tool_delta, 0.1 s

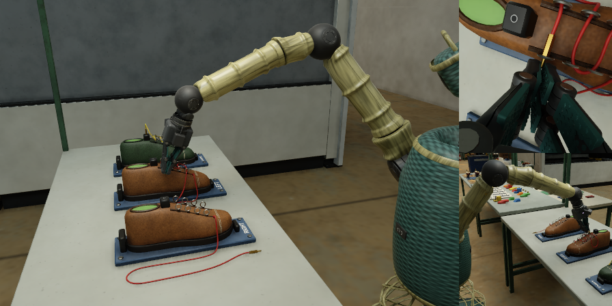R -210 472 1156, -36 93 -1, 90 35 26, 2. Camera 1426, 0 35 94, 100 1 0

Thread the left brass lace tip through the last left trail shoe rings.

R486500497500500500498
